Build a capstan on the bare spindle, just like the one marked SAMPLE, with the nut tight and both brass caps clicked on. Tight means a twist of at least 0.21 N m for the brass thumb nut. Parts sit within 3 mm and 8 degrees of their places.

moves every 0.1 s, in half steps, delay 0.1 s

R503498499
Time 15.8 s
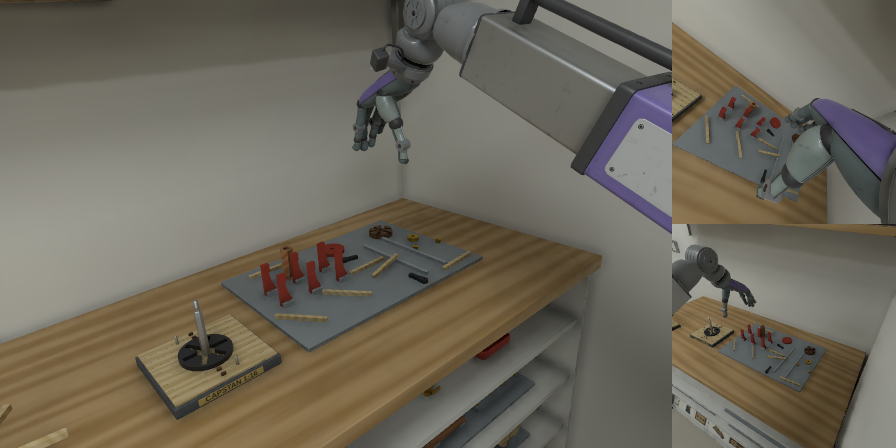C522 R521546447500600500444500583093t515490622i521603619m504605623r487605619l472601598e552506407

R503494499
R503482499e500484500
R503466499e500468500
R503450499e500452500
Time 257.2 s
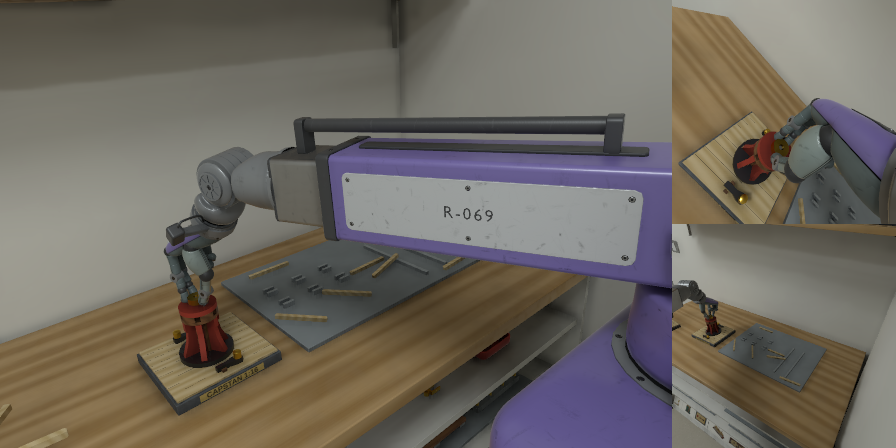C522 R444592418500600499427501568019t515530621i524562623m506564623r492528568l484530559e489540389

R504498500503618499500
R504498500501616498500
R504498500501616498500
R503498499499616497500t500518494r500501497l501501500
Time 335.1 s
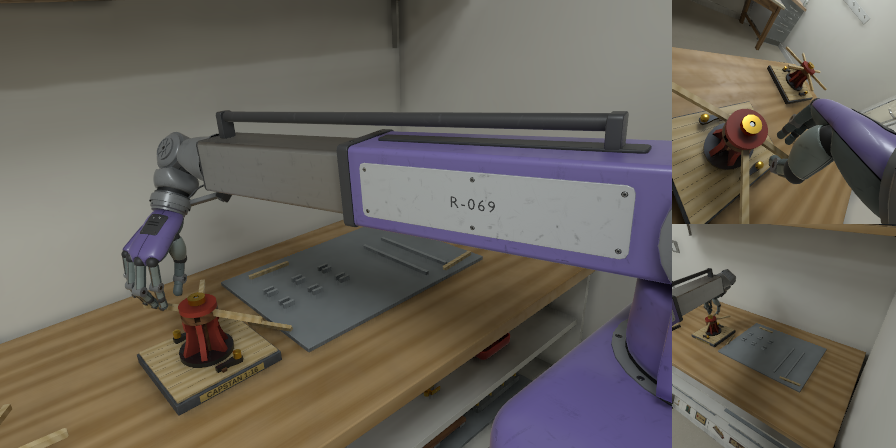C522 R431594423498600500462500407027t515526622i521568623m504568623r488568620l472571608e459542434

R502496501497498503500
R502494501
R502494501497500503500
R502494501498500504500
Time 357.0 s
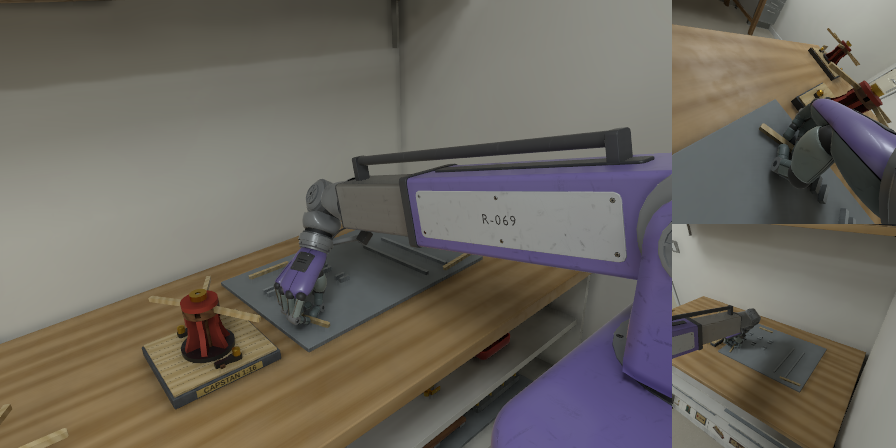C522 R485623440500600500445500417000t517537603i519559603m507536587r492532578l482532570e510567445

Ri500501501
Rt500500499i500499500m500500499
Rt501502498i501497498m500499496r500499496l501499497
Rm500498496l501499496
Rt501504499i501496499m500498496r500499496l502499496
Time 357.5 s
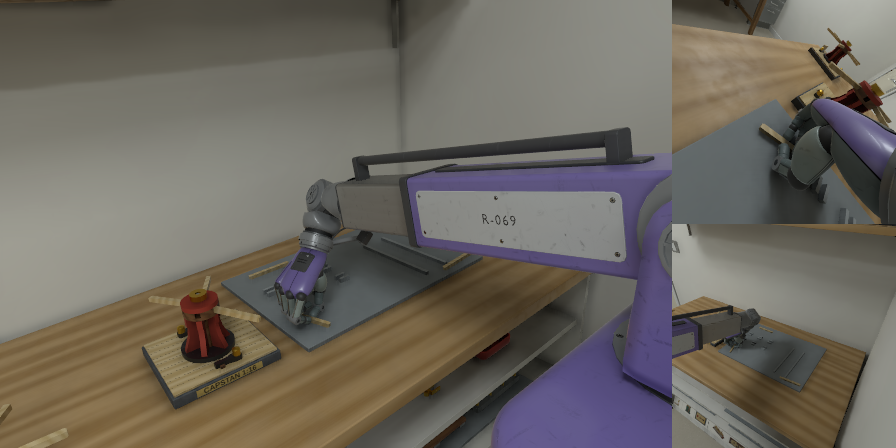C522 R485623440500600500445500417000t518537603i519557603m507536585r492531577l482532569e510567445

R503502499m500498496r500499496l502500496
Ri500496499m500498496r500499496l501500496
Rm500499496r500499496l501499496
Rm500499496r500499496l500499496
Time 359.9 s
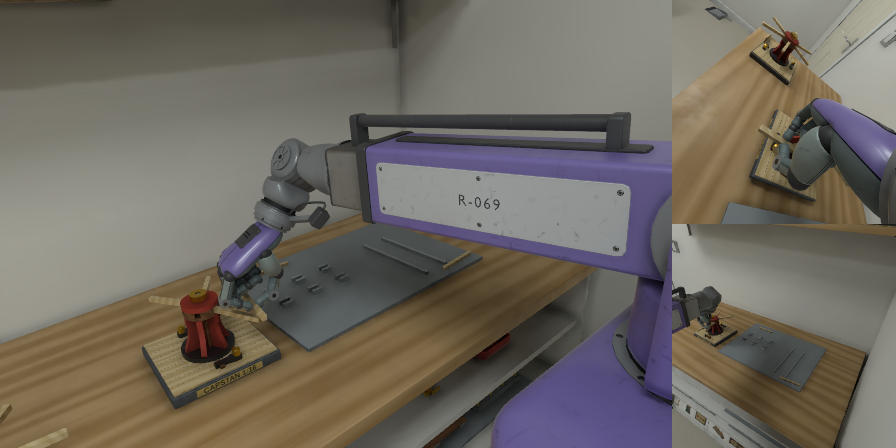C522 R466595408504600502409504458000t517538603i519557603m507532571r492528565l483531557e507543408

R404506445500554500500
R424530460502544501500
R453538478502528501500
R476532491501514503500
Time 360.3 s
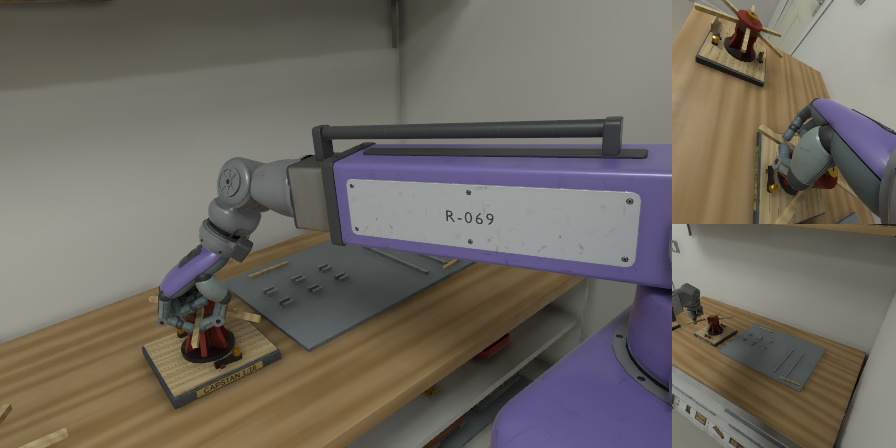C522 R448598398506600500401506492000t517538603i519557603m507532571r492528565l483531557e495543391

R494520499
hold
R502500501500500500500
hold
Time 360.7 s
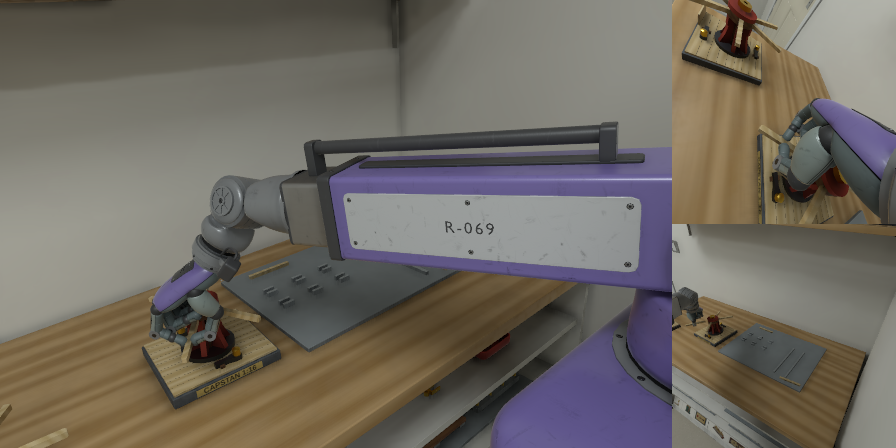C522 R446601397505600500400505495000t517538603i519557603m507532571r492528565l483531557e493547389

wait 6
R504498502
hold
hold
hold
R504498506
R503498512
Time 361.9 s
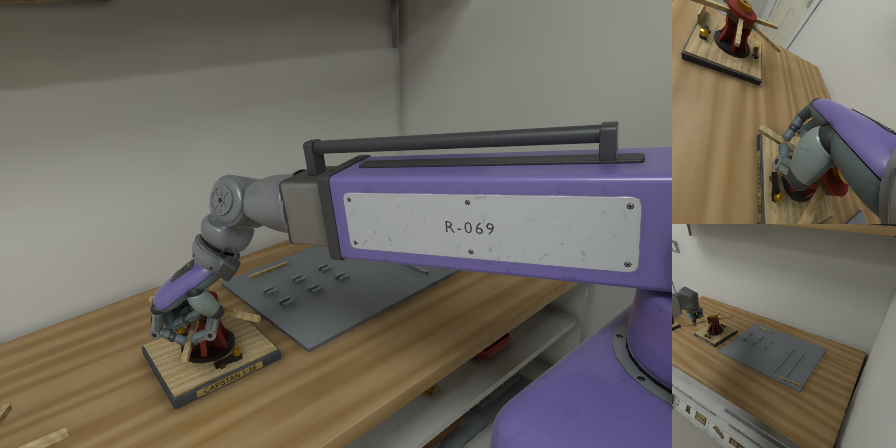C522 R446601397505600500400505495000t517538603i519557603m507532571r492528565l483531557e493547389

R503498512
R502498510
hold
hold
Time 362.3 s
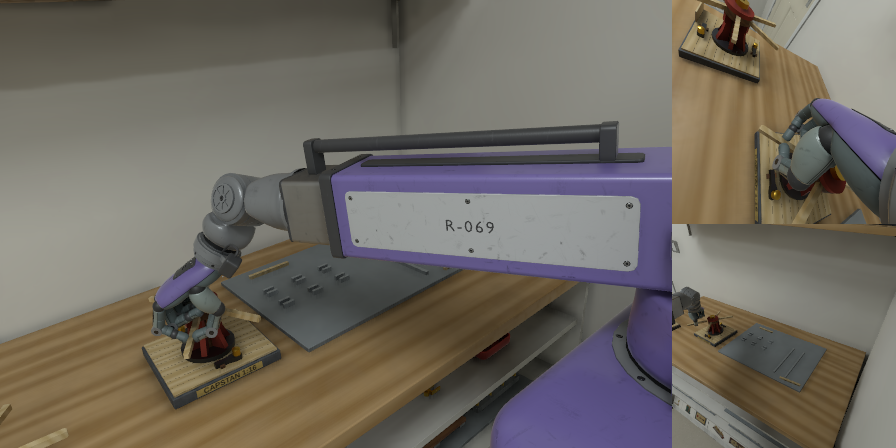C522 R446601399505600500400505495000t517538603i519557603m507532571r492528565l483531557e493547391

hold
R502498505
R503498508499500497500
R503498508
R503498503500500500500
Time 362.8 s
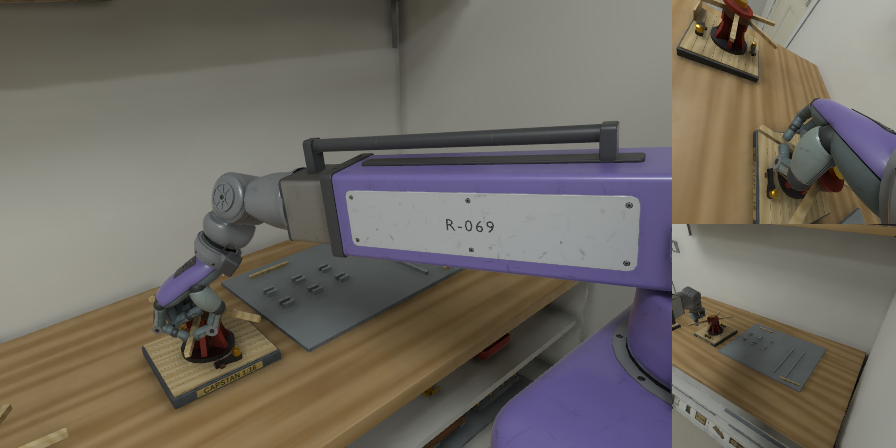C522 R446601400506600500400506495000t517538603i519557603m507532571r492528565l483531557e492547391

hold
hold
hold
R501498507
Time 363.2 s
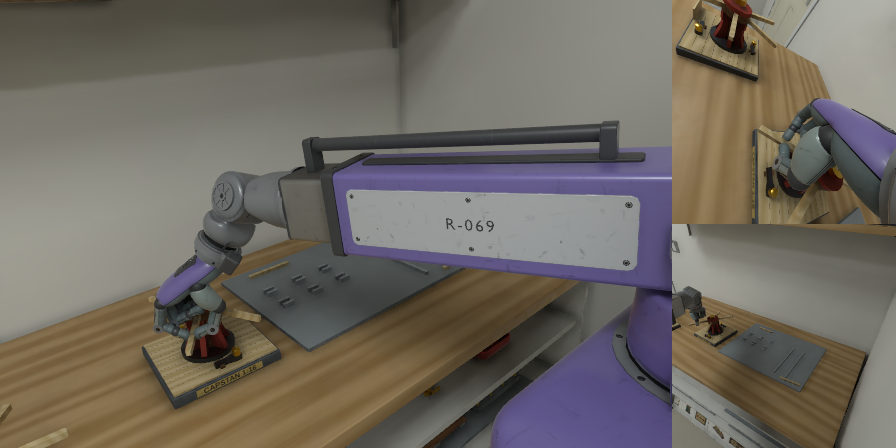C522 R446601400506600500400506495000t517538603i519557603m507532571r492528565l483531557e492547392

R500498513
hold
hold
hold
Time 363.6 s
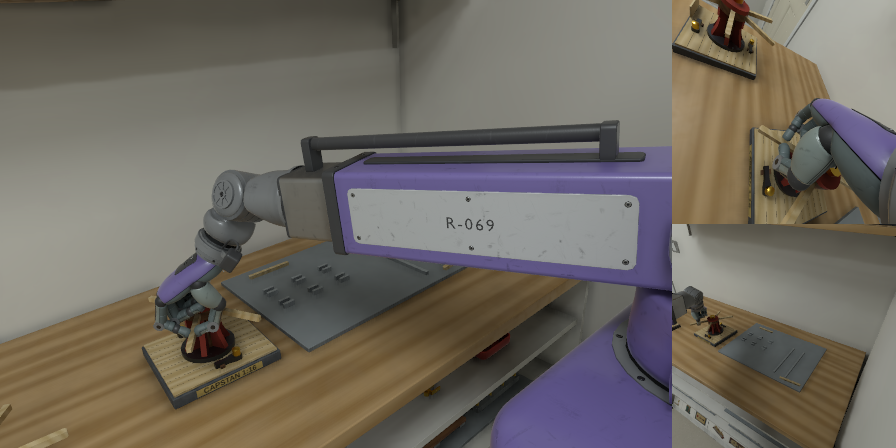C522 R446601402506600500400506495000t517538603i519557603m507532571r492528565l483531557e492547393

R503498503
R501500507500502500500
R500500509
R499500511
R501500512
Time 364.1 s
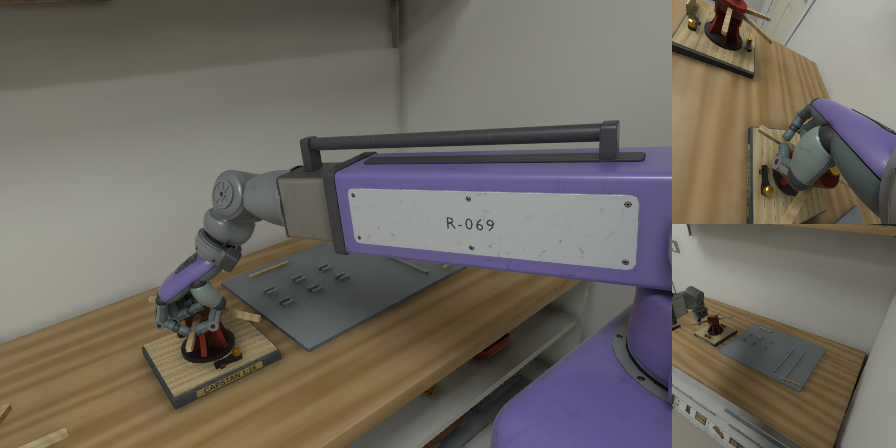C522 R446601403506600500400506496000t517538603i519557603m507532571r492528565l483531557e491547394

R501500512t501503499m500500499
R503500508500502500500t500501500i500499500r500500499
R502500505t500499500i500501500m500500501r501500500
Rm500500501r499500500
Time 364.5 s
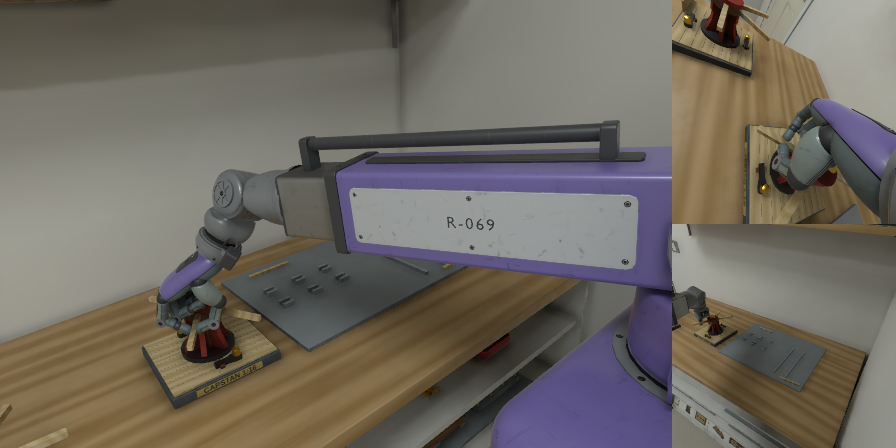C522 R446602405506600500400506497000t518537604i519557604m507533570r492528565l483531557e491547396

Rt500499499i500501500r499500500
Rt500499500i500501500
Rt499497500i499503501
Rt500495501i499505501m500501503r500500503l500500502
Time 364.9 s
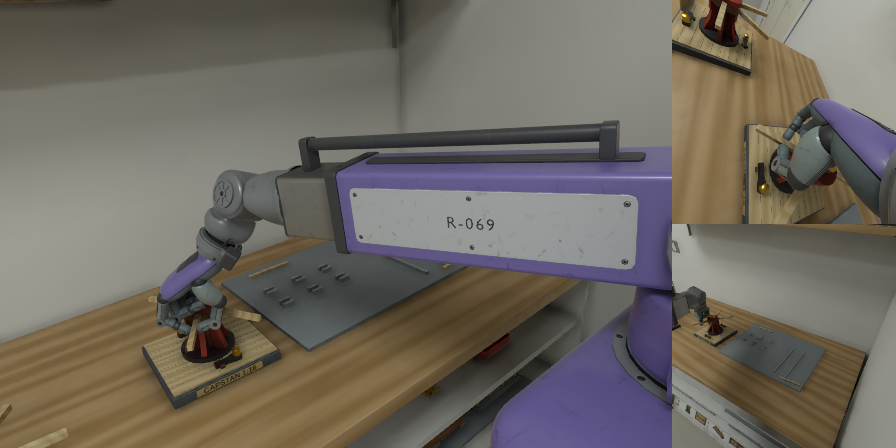C522 R446602405506600500400506497000t518536604i519559604m507532571r492528565l483531557e491547396

Rm500502506r500501506l500500505
Rt500498500m500502507l500500507
Rm499502510l500501508
Rr500501503
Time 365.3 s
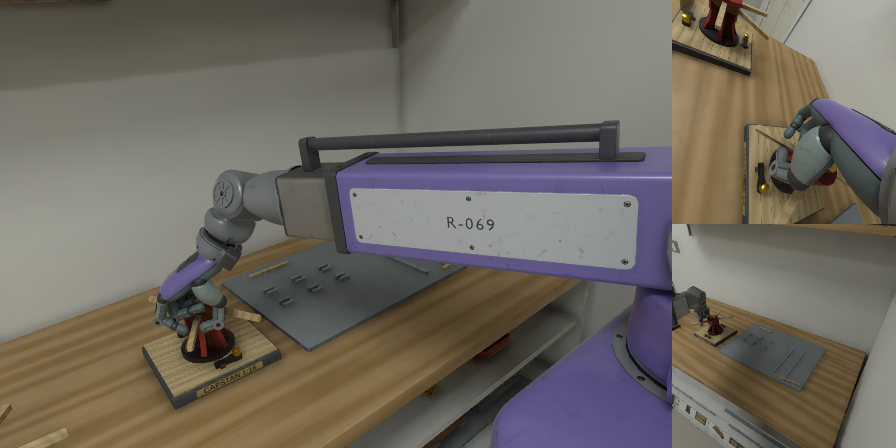C522 R446602405506600500400506497002t517532604i518563605m507534577r492529570l483530562e491547396

Rm500501505r500501503
Rm500501503r499501503l500501502
Rm500501503r499501503l500501502
Rr499501503l500501502
Rr500501502l500501502
Rl500501502
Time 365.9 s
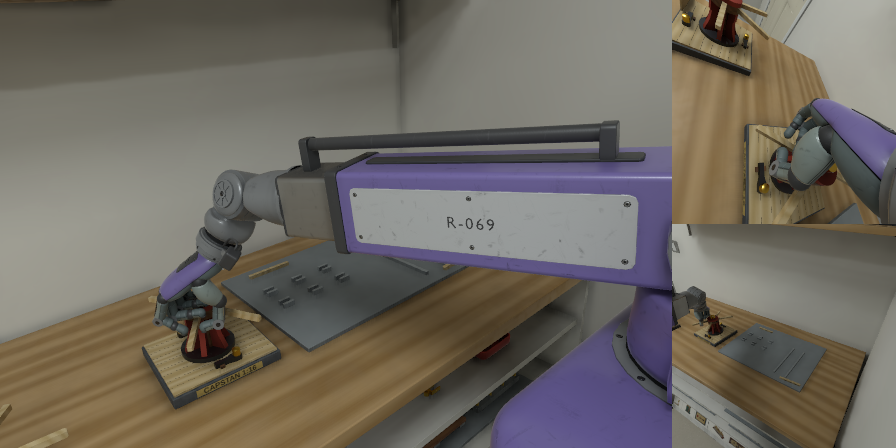C522 R446602405506600500400506497003t517532604i518564605m506536586r491531577l482532568e491547396

R502488501
R504474502
R503458521500506500500t500499500i500501500
R503444556499518502500
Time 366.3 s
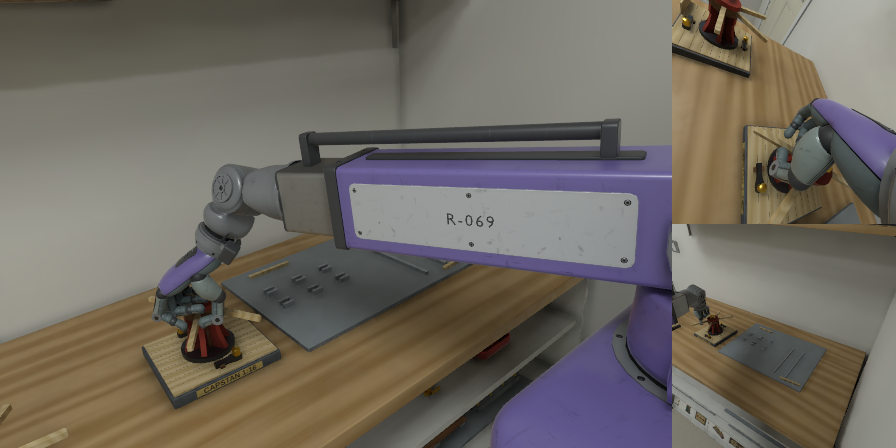C522 R446599406506600500400506497003t517532604i518564605m506536586r491532578l482533570e491546396

R504448592501530503500
R509470614501536503500
R513500625501540503500
R513520629501542503500
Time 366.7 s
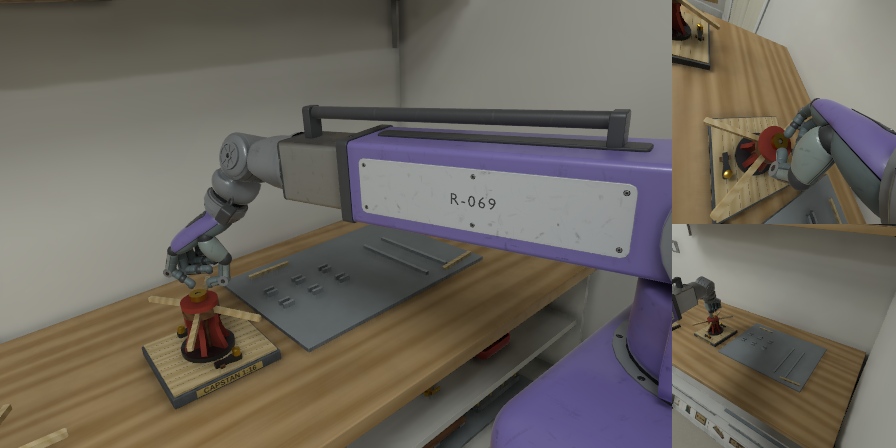C522 R446591424505600499402505517005t517531604i518565605m506536586r491532578l482533570e492539406

R516536628504542502500
R520542624504540502500
R524546621504538502500
R524550621503538503500
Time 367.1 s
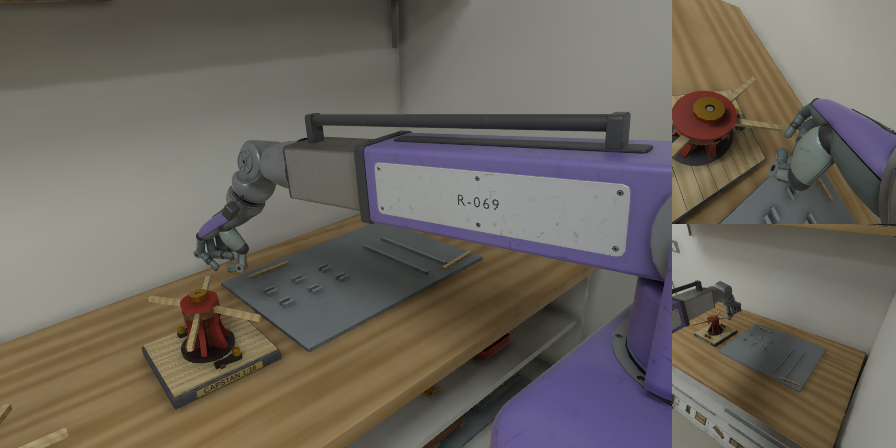C522 R449598449503600498410504544005t517531604i518565605m506536586r491532578l482533570e492544422

R526554620504538502500
R529554619504540502500
R531552615504538502500
R532550612504536502500
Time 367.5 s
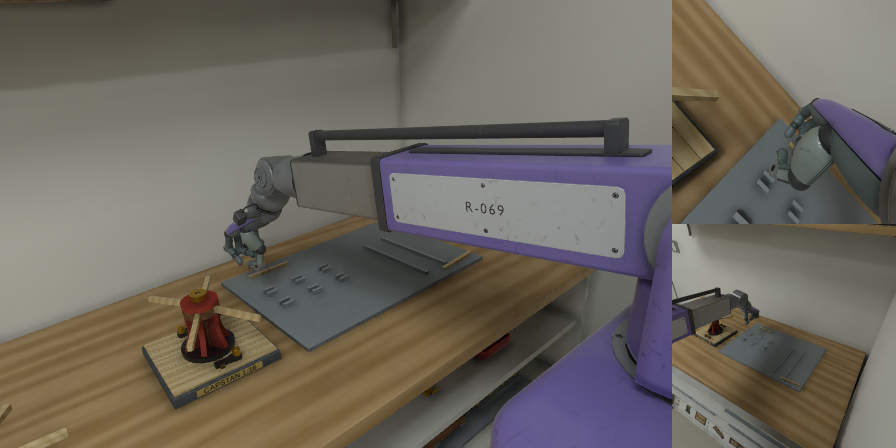C522 R454609473501600498425502566005t517531604i518565605m506536586r491532578l482533570e493553437

R531544596504532502500
R523532570504524500500
R514520542504514500500
R506508516
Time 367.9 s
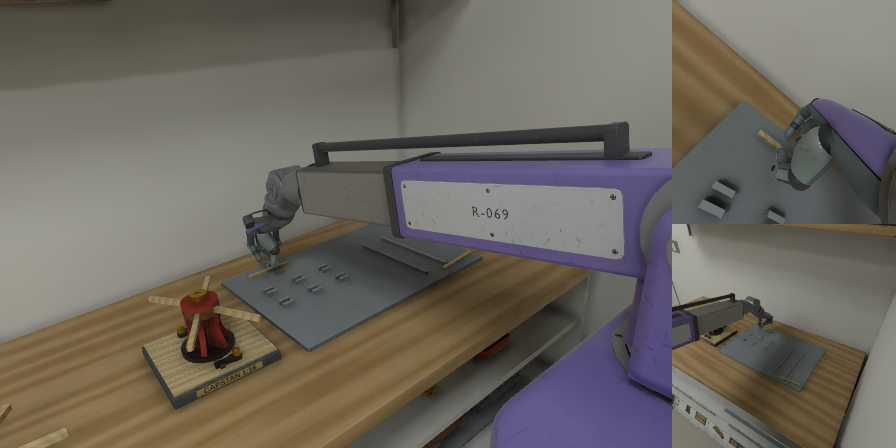C522 R459616489500600499438501578005t517531604i518565605m506536586r491532578l482533570e494561450

hold
hold
hold
R503498499
hold
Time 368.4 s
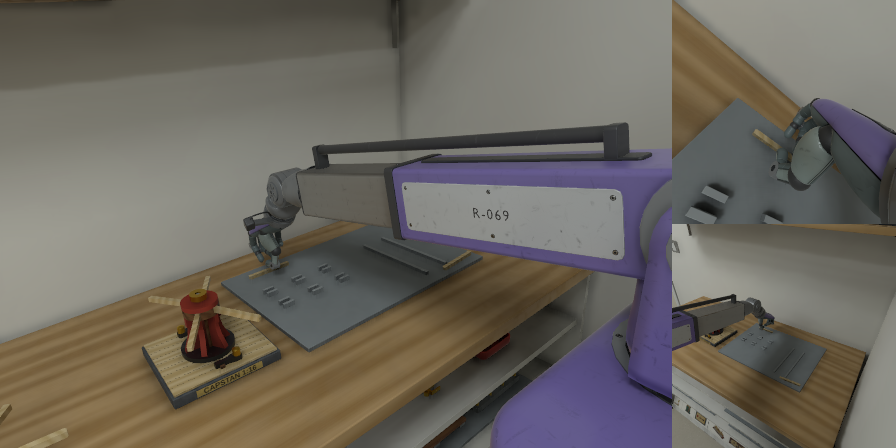C522 R459617491501600500440500580005t517531604i518565605m506536586r491532578l482533570e494563452

hold
hold
hold
R501496498
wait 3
R501510498
R501522498499502502500
R501530498
R501528498
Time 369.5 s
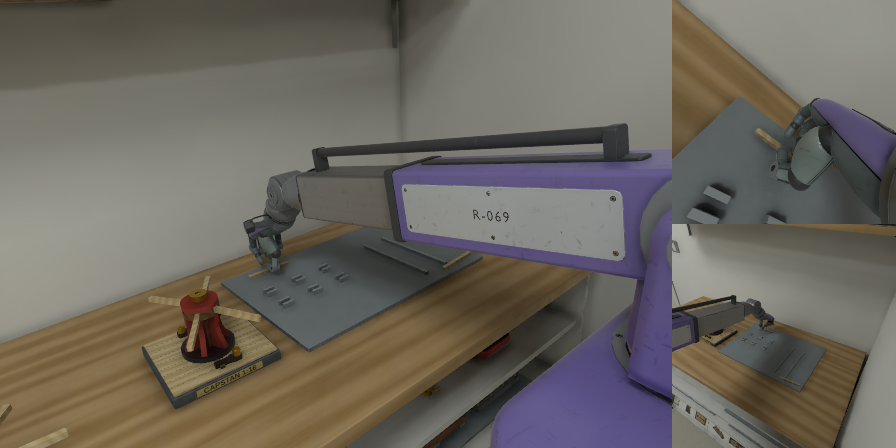C522 R459619491500600500440500580005t517531604i518565605m506536586r491532578l482533570e494564451

R503518499
hold
R503504497
Rt501502500i500500501l501500501
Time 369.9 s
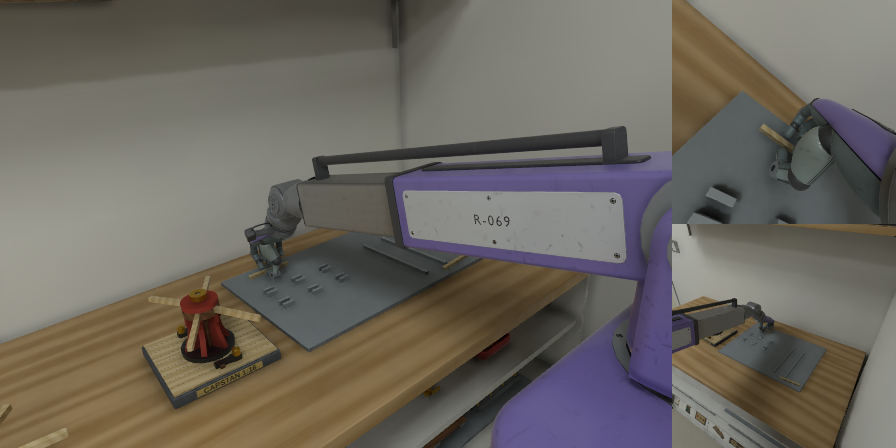C522 R459623491500600500440500580004t517531604i518564604m506536586r491532578l482533570e494568451

Rt500505500i500496500
hold
Rl500500501
Ri500497501
Rt500502501i500497501
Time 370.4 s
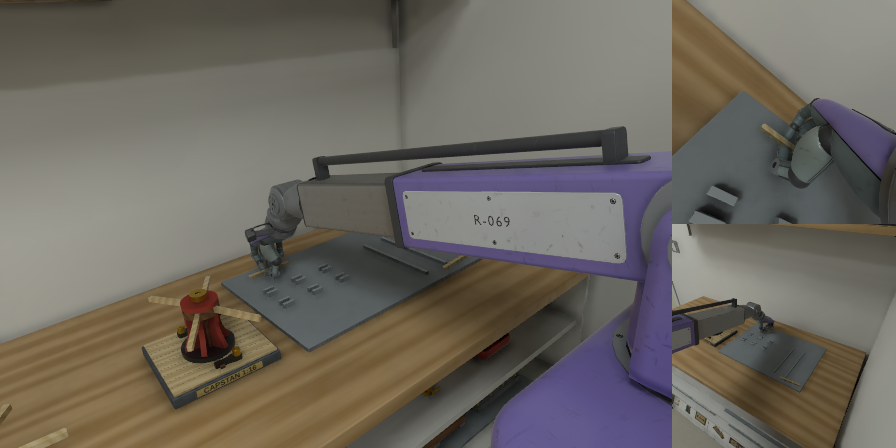C522 R459623491500600500440500580000t517535603i519560603m506536586r491532578l482532570e494568451

Ri500496500
Rt500503501i500496500
Rt500499500i500499500
Rt501502499i501498499m500499498r500499498l501500499
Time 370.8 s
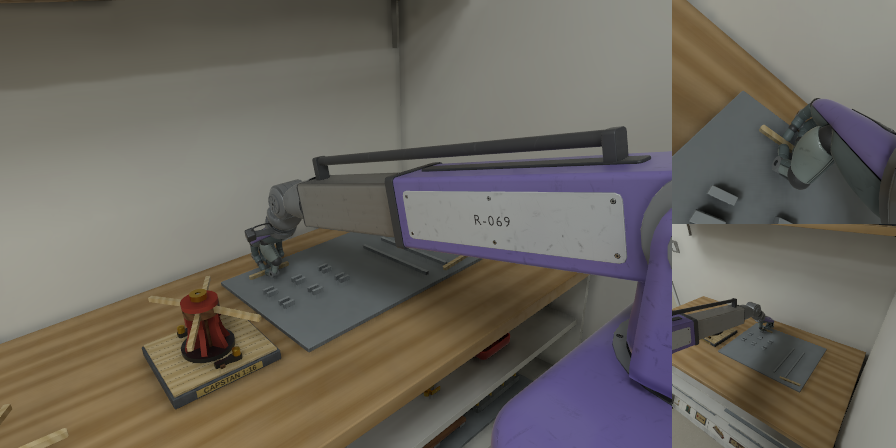C522 R459623491500600500440500580000t517537604i519557604m506536586r491532578l482532570e494568451

Rt501503498i501497498m500498496r500499496l501499496
Rm500498496l502499496
Rt500504498i500496498m500498496r500499496l502499496
Rm500498496r500499496l502500496
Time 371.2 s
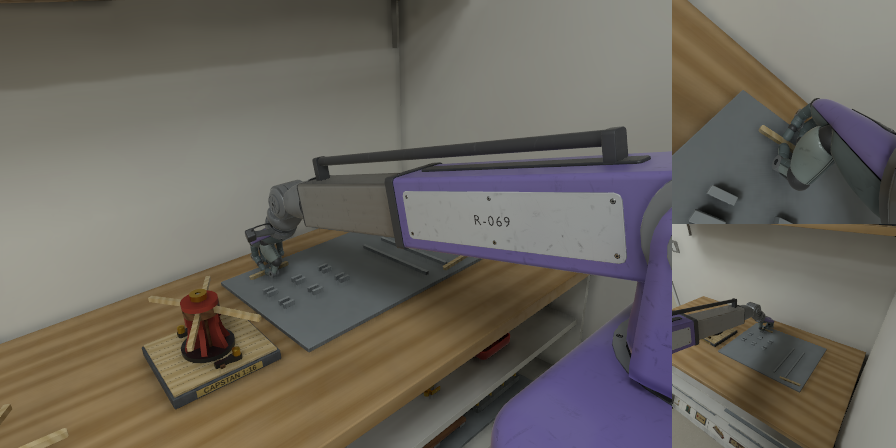C522 R459623491500600500440500580000t518538603i520557603m506534583r492531575l483531566e494568451

Rm500499496r500499496l501499496
Rm500499496r500499496l501499496
R502494501m500499496r500499496l500499496
R502482501m500499496r500499496
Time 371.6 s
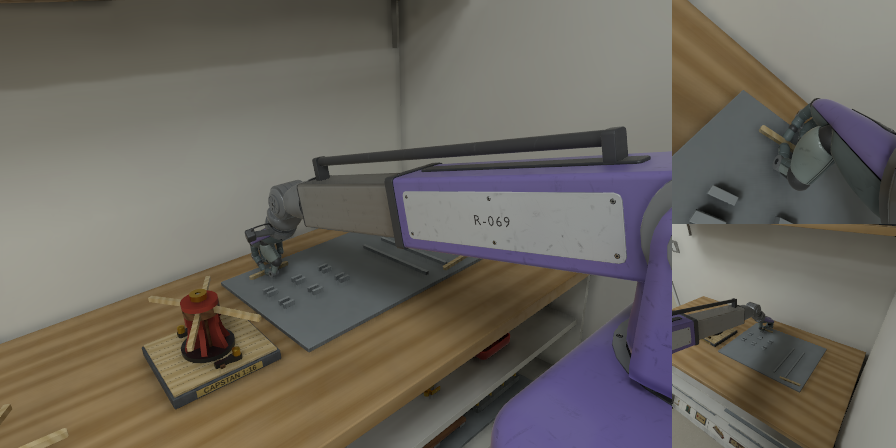C522 R459623491500600500440500580000t517538603i519557602m507533578r492529571l484530561e494568451

R502470501m500499496r500499496l500500498
R501464498m500500496r500500496l500501498
R501472498
R503484499m500500497r500500496
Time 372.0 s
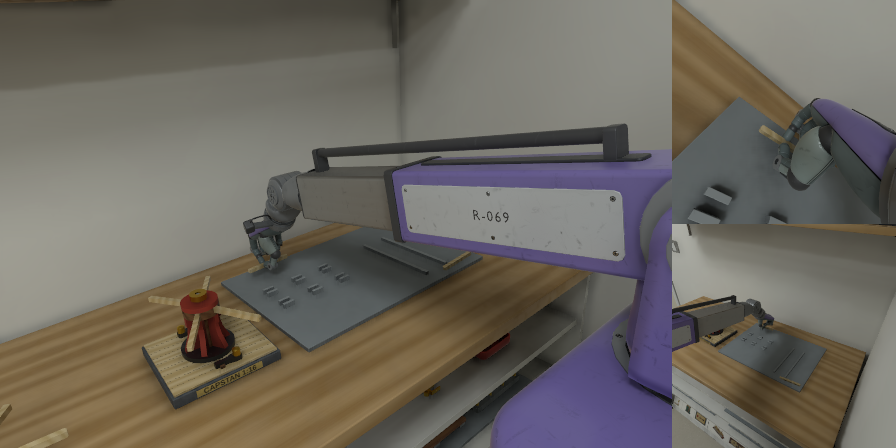C522 R459618491500600500440500580000t517538603i519557603m507532573r492529567l483531557e494564451

hold
R503496499
hold
R500496496
R492490483
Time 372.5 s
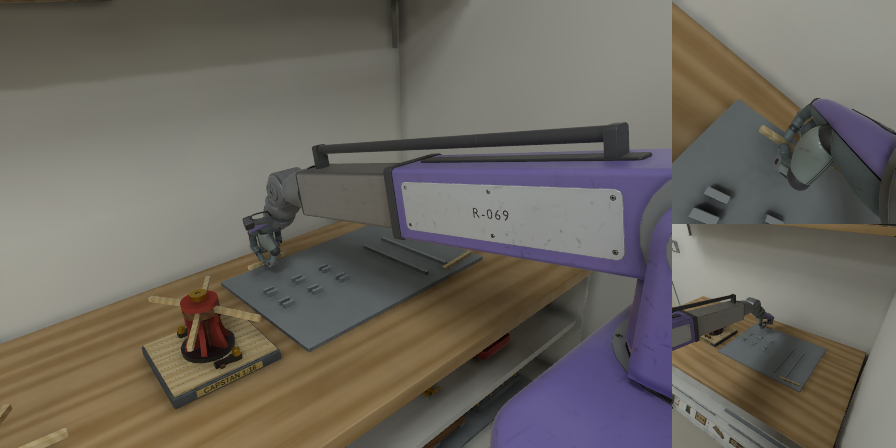C522 R459617491500600500440500580000t517538603i519557603m507532571r492528565l483531557e494562451

R481478465
R465462433500502500500
R452448408498504499500
R445440391
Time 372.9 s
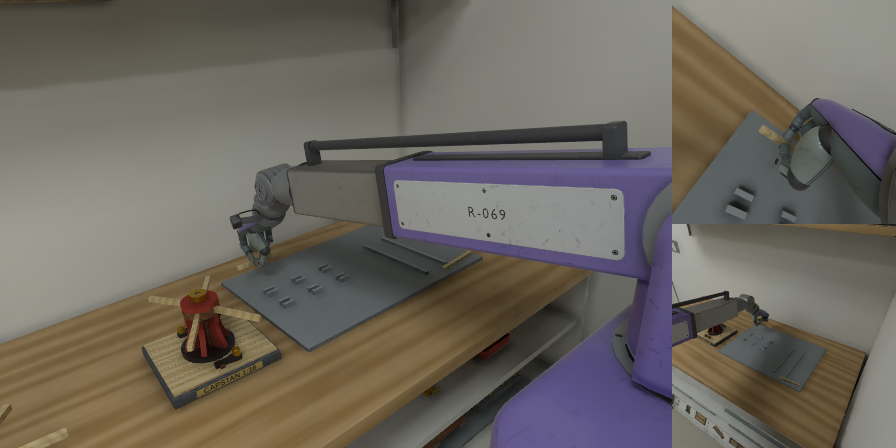C522 R455613484500600500441500581000t517538603i519557603m507532571r492528565l483531557e491559445

R444438388498502499500
R445440385498504499500
R448442384498504499500
R449452377498504499500
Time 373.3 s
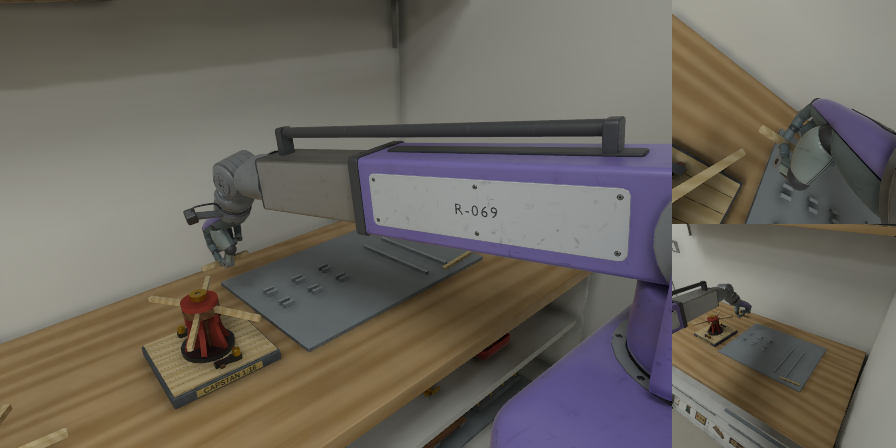C522 R442600459501600499443501582000t517538603i519557603m507532571r492528565l483531557e481549425

R449464375498504499500
R453472373496504500500
R456476372
R460478367496504498500
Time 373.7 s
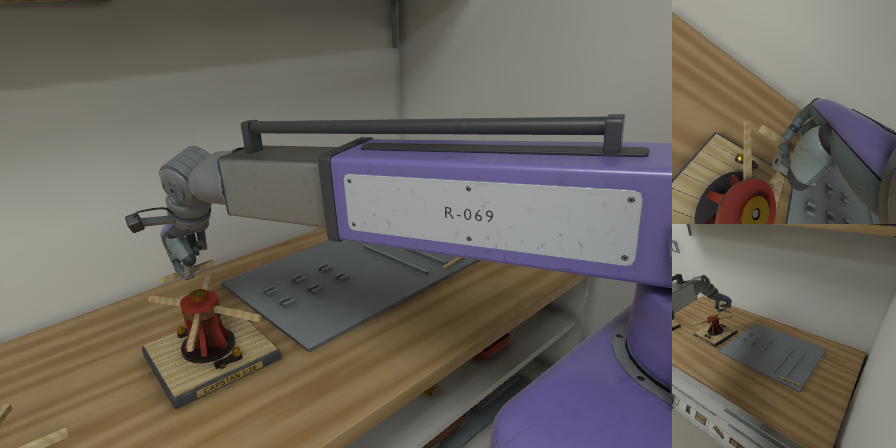C522 R432593434501600498446502584000t517538603i519557603m507532571r492528565l483531557e473542404

R464486373498504499500
R471514394
R480544423497502501500
R490552456
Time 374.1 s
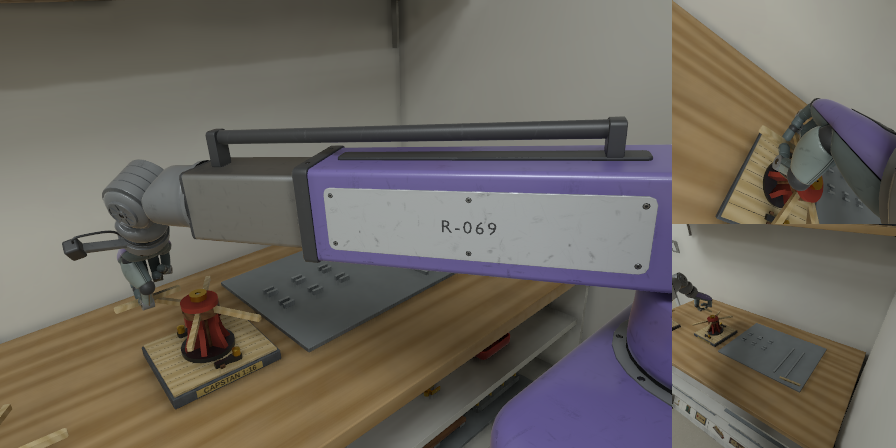C522 R425594411501600498448503585000t517538603i519557603m507532571r492528565l483531557e466540383

R497540479
R501520494
hold
hold
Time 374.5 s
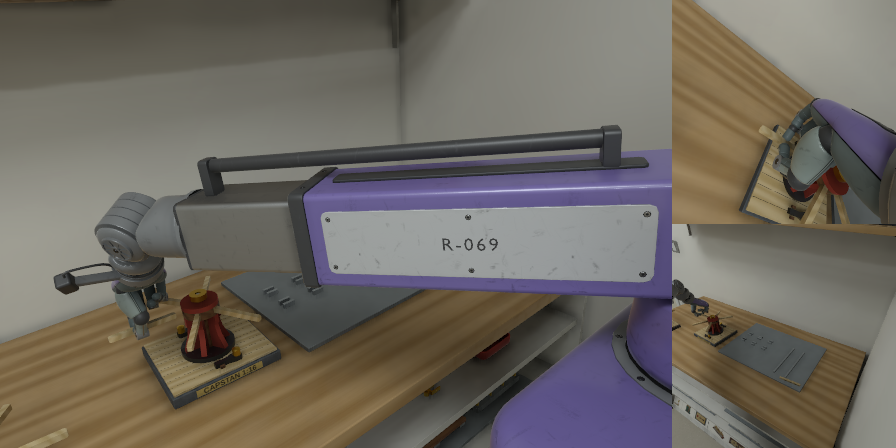C522 R424601407501600497448504585000t517538603i519557603m507532571r492528565l483531557e465547378

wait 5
R510500502500496500500
R516500503503494499500
R516500503
R510498502500498500500
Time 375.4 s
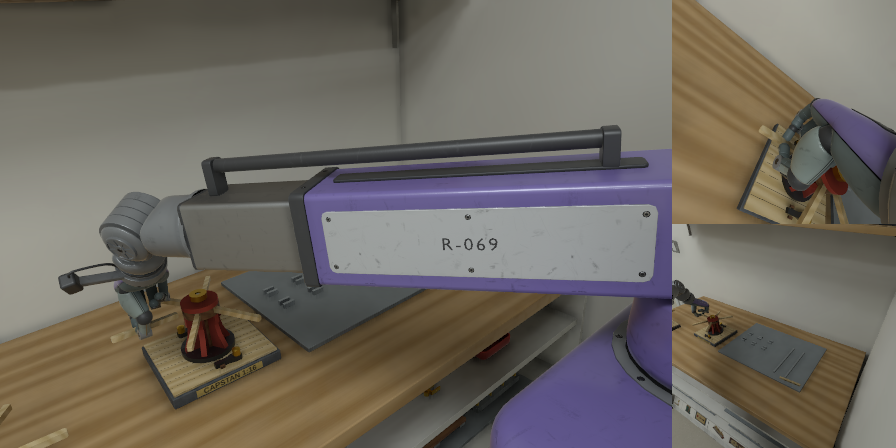C522 R425601407502600497446503584000t517538603i519557603m507532571r492528565l483531557e466548378

R505498503
hold
hold
hold
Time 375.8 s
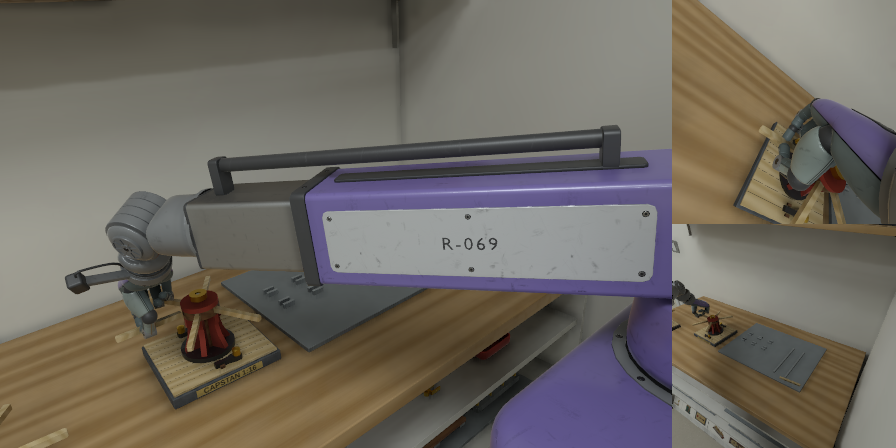C522 R426601407502600497446504584000t517538603i519557603m507532571r492528565l483531557e467548378

hold
hold
R504500502
hold
hold
R502498501
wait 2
R502496501
R504496502502500501500
R505496503
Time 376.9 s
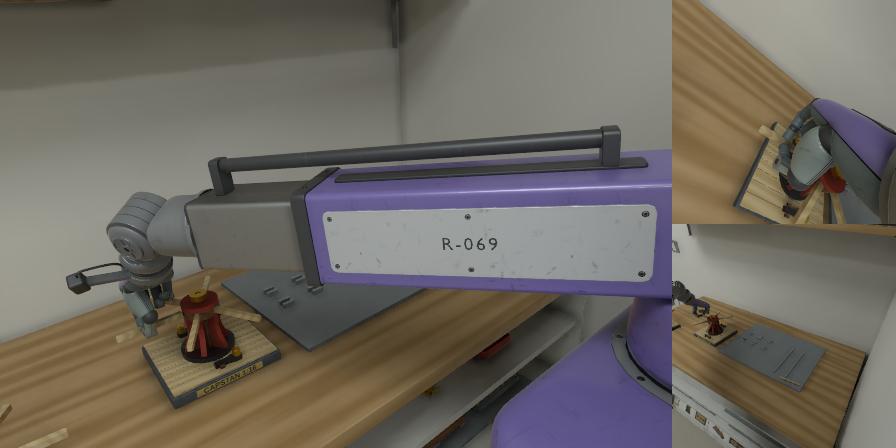C522 R426601408502600497446504584000t517538603i519557603m507532571r492528565l483531557e467548379

R507496503
hold
hold
hold
